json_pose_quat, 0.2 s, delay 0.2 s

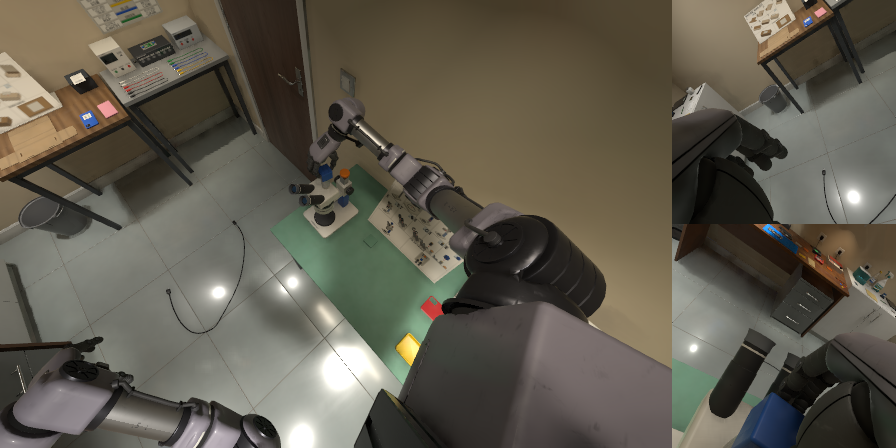R 508 -470 372, 1 0 -100, 46 89 0, 39, tips 16 21 124, 23 75 125, 5 75 125, -13 70 122, -33 70 110. L 566 262 487, 0 0 -100, -100 0 0, 96, tips 15 12 123, 26 -105 124, 5 -106 125, -16 -106 122, -40 -102 103. Base. Head -57 66. Camera 192 -51 1057, 22 -35 -91, -84 -54 0
{"right": {"position": [0.508, -0.470, 0.372], "rotation": [0.005, 0.237, 0.972, -0.001], "gripper": 0.039, "thumb": [0.016, 0.021, 0.124], "index": [0.023, 0.075, 0.125], "middle": [0.005, 0.075, 0.125], "ring": [-0.013, 0.070, 0.122], "little": [-0.033, 0.070, 0.110]}, "left": {"position": [0.566, 0.262, 0.487], "rotation": [0.000, -0.707, 0.707, -0.001], "gripper": 0.096, "thumb": [0.015, 0.012, 0.123], "index": [0.026, -0.105, 0.124], "middle": [0.005, -0.106, 0.125], "ring": [-0.016, -0.106, 0.122], "little": [-0.040, -0.102, 0.103]}, "base": [0.000, 0.000, 0.000], "head": [-1.003, 1.145]}

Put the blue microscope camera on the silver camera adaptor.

{"right": {"position": [0.508, -0.470, 0.369], "rotation": [0.007, 0.487, 0.873, -0.006], "gripper": 0.023, "thumb": [0.018, 0.049, 0.116], "index": [0.022, 0.058, 0.121], "middle": [0.005, 0.064, 0.122], "ring": [-0.013, 0.069, 0.122], "little": [-0.033, 0.069, 0.110]}, "left": {"position": [0.566, 0.262, 0.486]}}
